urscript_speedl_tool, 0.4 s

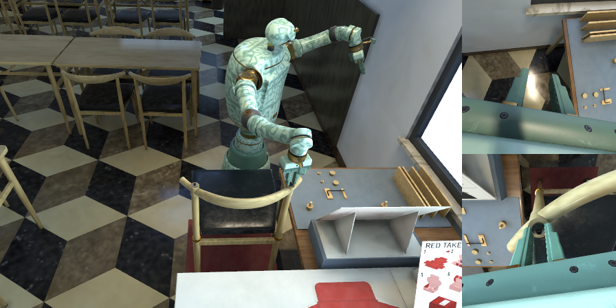R 280 894 905, 0 100 0, -96 0 -27, 19. L 752 751 1629, 49 86 -15, -27 -1 -96, 32. Base. Camera 1976, 3 65 76, 100 -5 0

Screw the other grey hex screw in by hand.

speedl(in_tool([0.000, -0.002, 0.003, -0.01, -0.01, -2.08]), a=5) # right
rq_move(212) # right
speedl(in_tool([0.000, 0.000, 0.000, 0.00, 0.00, 0.00]), a=5) # left
rq_move(180) # left
set_base([0.000, 0.000, 0.000])
